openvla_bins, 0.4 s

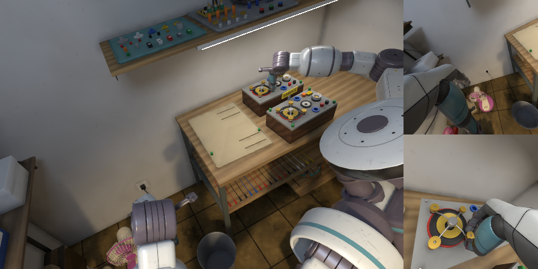R 422 -280 1355, 15 71 69, 18 -71 68, 15, tips 22 41 153, 34 76 155, 9 76 154. L -128 271 696, 16 71 69, 69 43 -59, 119, tips 21 14 152, 30 -130 154, 6 -130 154. Base. Camera 944, -16 -71 -69

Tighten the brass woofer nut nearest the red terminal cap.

128 128 129 141 189 188 0 129 135 125 127 125 127 128 125 127 128 128 128 128 128 128 255 128 128 128 128 128 128 128 128 128 128 128 128
